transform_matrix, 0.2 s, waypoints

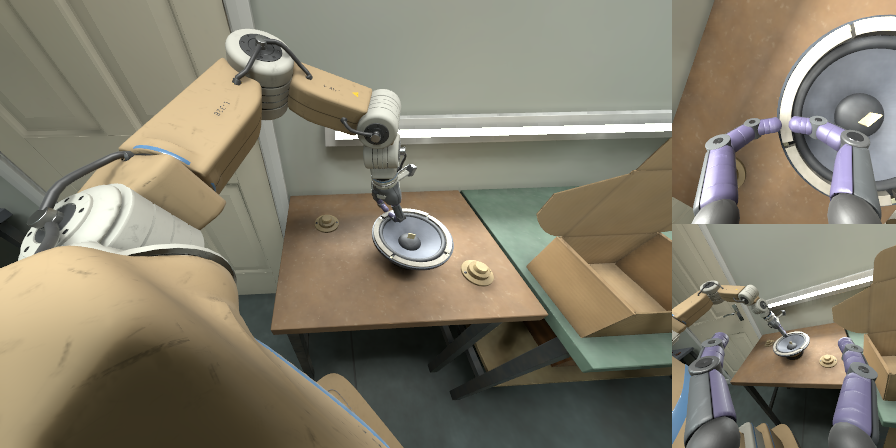R 371 -174 354, 41 91 -7, 84 -41 -36, 126, tips 0 -74 146, 0 74 147. L 519 305 89, 35 1 -94, -19 -98 -9, 7, tips 0 13 130, 0 -10 131. Base. Head 47 45. Camera 85 59 524, 48 52 -71, 73 -68 0
right matrix: 0.352 0.841 0.412 0.371 -0.087 -0.408 0.909 -0.174 0.932 -0.356 -0.071 0.354; gripper: 0.126; thumb: 0.000 -0.074 0.146; index: 0.000 0.074 0.147
left matrix: 0.917 -0.192 0.349 0.519 -0.211 -0.977 0.014 0.305 0.339 -0.087 -0.937 0.089; gripper: 0.007; thumb: 0.000 0.013 0.130; index: 0.000 -0.010 0.131
base: 0.000 0.000 0.000
head: 0.819 0.784

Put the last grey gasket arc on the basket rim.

right matrix: 0.354 0.840 0.411 0.371 -0.087 -0.408 0.909 -0.174 0.931 -0.357 -0.071 0.354
left matrix: 0.917 -0.193 0.349 0.519 -0.211 -0.977 0.014 0.305 0.339 -0.087 -0.937 0.091; gripper: 0.000; thumb: 0.000 0.011 0.129; index: 0.000 -0.007 0.130
